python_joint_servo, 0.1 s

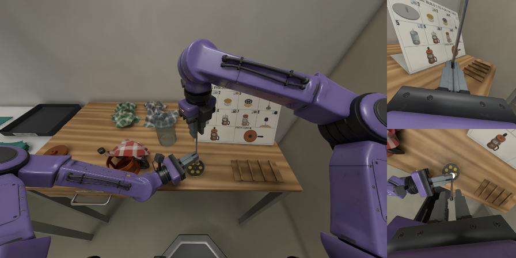R joints 118 21 92 93 -19 -124 -96, 426 -11 1096, 0 0 -100, 57 -82 0, 19. L joints 103 49 46 137 -69 51 121, 423 -5 955, 57 -82 0, -82 -57 0, 5. Torso joints 684. Base. Head 0 45. Camera 132 0 1403, 71 0 -71, 0 -100 0
right.servo_j([2.062, 0.359, 1.604, 1.623, -0.335, -2.168, -1.681])
right.gripper.move(0.019)
left.servo_j([1.802, 0.863, 0.797, 2.393, -1.213, 0.898, 2.115])
left.gripper.move(0.005)
torso.move(0.684)
base.move(0.000, 0.000, 0.000)
head.move(0.001, 0.787)

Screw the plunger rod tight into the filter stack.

right.servo_j([2.026, 0.372, 1.599, 1.660, -0.391, -2.130, -1.689])
left.servo_j([1.801, 0.862, 0.798, 2.392, -1.213, 0.899, 2.115])
left.gripper.move(0.000)
head.move(0.003, 0.786)
